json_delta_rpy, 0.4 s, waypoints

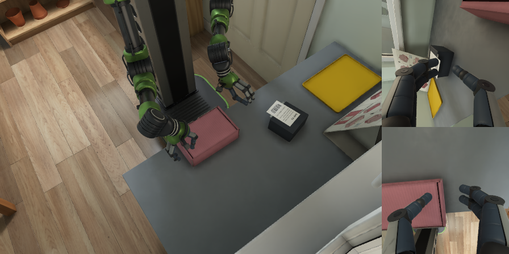R 549 -297 846, 18 0 -98, 0 -100 0, 52, tips 0 -35 145, 12 35 147, -12 34 147. L 497 51 824, 87 18 -45, -41 -21 -89, 26, tips 0 22 146, 12 -21 147, -12 -21 147. Base. Camera 1023 -474 1845, -47 22 -86, 55 83 -9

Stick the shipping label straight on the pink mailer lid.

{"right": {"position": {"x": 0.2, "y": -0.2, "z": 0.0}, "rotation": {"roll": -0.1, "pitch": 0.3, "yaw": -0.6}, "thumb": {"thumb_x": 0.0, "thumb_y": 0.7, "thumb_z": 0.1}, "index": {"index_x": 0.0, "index_y": 0.4, "index_z": 0.2}, "middle": {"middle_x": 0.0, "middle_y": 0.3, "middle_z": 0.0}}, "left": {"position": {"x": 40.8, "y": 68.9, "z": -25.1}, "rotation": {"roll": 9.6, "pitch": -11.7, "yaw": -1.9}, "thumb": {"thumb_x": 0.0, "thumb_y": 0.9, "thumb_z": 0.3}, "index": {"index_x": 0.0, "index_y": -1.2, "index_z": 0.3}, "middle": {"middle_x": 0.0, "middle_y": -0.8, "middle_z": 0.3}}, "base": {"forward": -0.1, "left": -0.1, "turn_left": 0.0}}
